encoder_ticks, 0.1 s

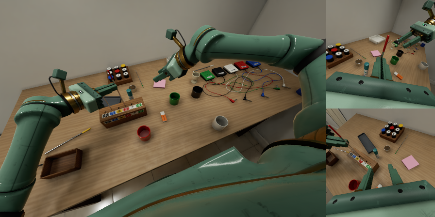R joints 94 62 -84 126 87 -58 40, 506 -150 1020, 50 51 -70, 72 -70 0, 42. L joints 37 30 -30 120 78 -58 2, 515 39 1013, 48 -83 -27, -86 -50 0, 3. Torso joints 288. Base. Camera 154 -27 1312, 53 -21 -82, -37 -93 0
3123,2751,1088,3485,3040,1386,2503,42,2467,2393,1705,3414,2932,1393,2073,3,288,0,0,2048

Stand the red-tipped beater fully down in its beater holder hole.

3123,2751,1088,3485,3040,1386,2503,42,2460,2393,1705,3412,2930,1400,2064,0,288,0,0,2048
